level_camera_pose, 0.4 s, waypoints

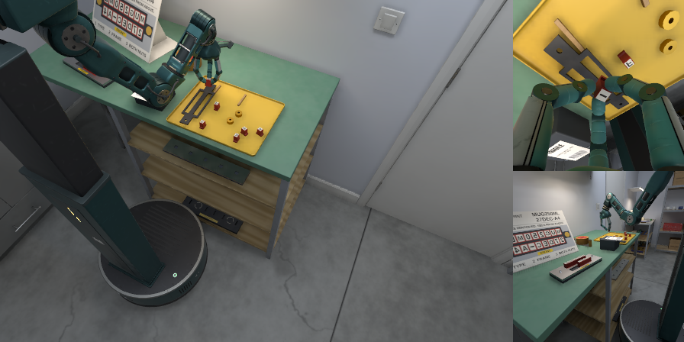R -144 832 996, -2 98 -20, -4 -20 -98, 16, tips 0 -13 151, 16 9 152, -15 9 153. Base. Camera 1836, 4 82 56, 100 -5 0
R464708499498598480496480402016t500500500i500500500m500500500 B500500500

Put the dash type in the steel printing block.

R431707515497597475523476406001i495497497m505496497
